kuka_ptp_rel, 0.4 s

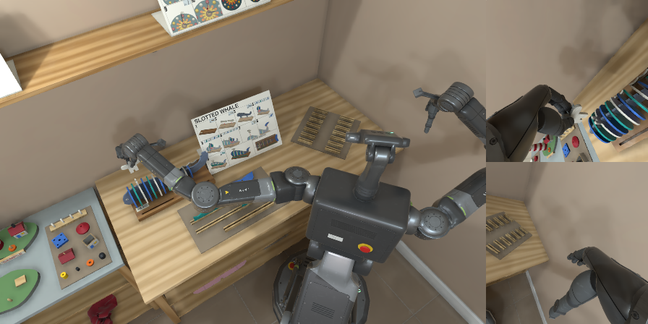R joints 116 39 -58 108 85 -115 65, 406 -156 459, 0 0 -100, 100 0 0, 96, tips 15 -12 123, 21 106 124, 4 106 125, -13 107 122, -28 104 102. L joints 86 129 -63 54 83 -68 -29, -74 887 302, -22 20 -95, -62 -79 -2, 1, tips 15 -38 124, 23 -55 125, 6 -54 125, -10 -43 55, -22 -42 51. Torso joints 262. Base. Camera -656 100 1360, 56 27 -79, 38 -92 -4

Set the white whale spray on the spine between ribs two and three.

R: PTP_REL {A1 -0.03, A2 0.11, A3 0.04, A4 0.05, A5 0.02, A6 0.01, A7 -0.04}
L: PTP_REL {A1 6.79, A2 0.02, A3 -7.23, A4 -0.42, A5 -1.43, A6 4.33, A7 -1.02}
L: GRIP(0.0)
